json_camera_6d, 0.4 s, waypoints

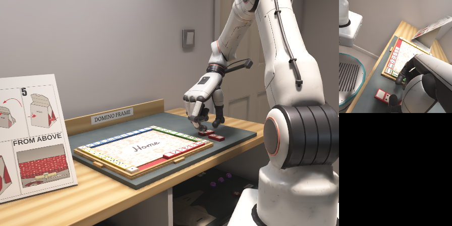R 134 57 1105, 11 98 14, -76 17 -63, 17, tips 24 40 155, 24 94 157, 9 62 104, -14 57 91, -30 56 83. Base. Camera 372, -2 -97 -24
{"arm": {"position": [0.134, 0.057, 1.105], "rotation": [0.641, 0.032, -0.767, -0.759, 0.174, -0.627], "gripper": 0.017, "thumb": [0.024, 0.040, 0.155], "index": [0.024, 0.094, 0.157], "middle": [0.009, 0.062, 0.104], "ring": [-0.014, 0.057, 0.091], "little": [-0.030, 0.056, 0.083]}, "base": [0.000, 0.000, 0.000]}

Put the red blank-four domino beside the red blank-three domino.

{"arm": {"position": [0.154, 0.072, 1.110], "rotation": [0.630, -0.006, -0.777, -0.764, 0.173, -0.621], "gripper": 0.017, "thumb": [0.024, 0.039, 0.155], "index": [0.024, 0.093, 0.157], "middle": [0.009, 0.062, 0.105], "ring": [-0.014, 0.057, 0.093], "little": [-0.030, 0.056, 0.084]}, "base": [0.000, 0.000, 0.000]}
